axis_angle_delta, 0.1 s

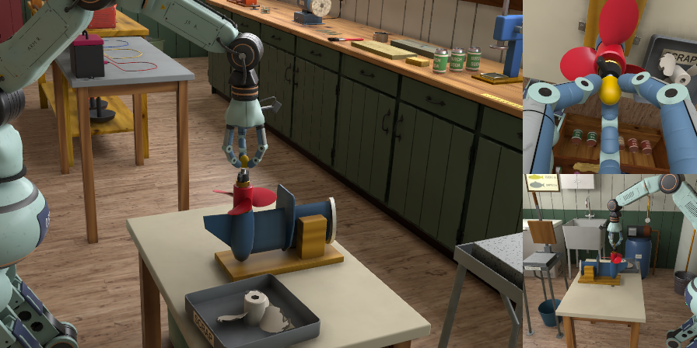R 534 -185 281, 1 0 -100, -12 -99 0, 17, tips 0 -17 147, 15 9 147, -14 8 146. Base. Camera 217 -1551 796, 24 90 -36, 97 -24 3

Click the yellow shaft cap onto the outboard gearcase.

position: 0.0 0.0 -0.6; gripper: 0.2; thumb: 0.0 0.8 -0.4; index: -0.9 -0.8 -0.5; middle: 0.7 -0.4 -0.4
base: 0.0 0.0 0.0
